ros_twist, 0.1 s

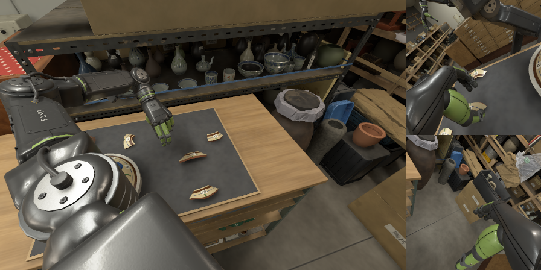R 332 -352 364, 0 0 -100, 100 0 0, 96, tips 15 -12 123, 21 106 124, 4 106 125, -13 107 122, -28 104 102. L 271 467 133, -3 -27 -96, 13 95 -27, 47, tips 15 -16 125, 24 -78 125, 7 -77 126, -10 -40 66, -22 -39 60. Base. Head 46 46. Camera 76 59 593, 49 50 -72, 71 -70 0

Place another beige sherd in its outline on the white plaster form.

right_twist: {linear: {x: 0.005, y: -0.001, z: -0.002}, angular: {x: 0.00, y: 0.00, z: 0.00}}
right_gripper: {position: 0.096}
right_thumb: {thumb_x: 0.000, thumb_y: 0.000, thumb_z: 0.000}
right_index: {index_x: 0.000, index_y: 0.000, index_z: 0.000}
right_middle: {middle_x: 0.000, middle_y: 0.000, middle_z: 0.000}
right_ring: {ring_x: 0.000, ring_y: 0.000, ring_z: 0.000}
right_little: {little_x: 0.000, little_y: 0.000, little_z: 0.000}
left_twist: {linear: {x: 0.217, y: -0.096, z: -0.068}, angular: {x: -0.26, y: 0.09, z: -0.68}}
left_gripper: {position: 0.047}
left_thumb: {thumb_x: 0.000, thumb_y: 0.000, thumb_z: 0.000}
left_index: {index_x: 0.000, index_y: 0.000, index_z: 0.000}
left_middle: {middle_x: 0.000, middle_y: 0.000, middle_z: 0.000}
left_ring: {ring_x: 0.000, ring_y: 0.000, ring_z: 0.000}
left_little: {little_x: 0.000, little_y: 0.000, little_z: 0.000}
cmd_vel: {linear: {x: 0.000, y: 0.000}, angular: {z: 0.00}}
head: {pan: 0.00, tilt: 0.00}
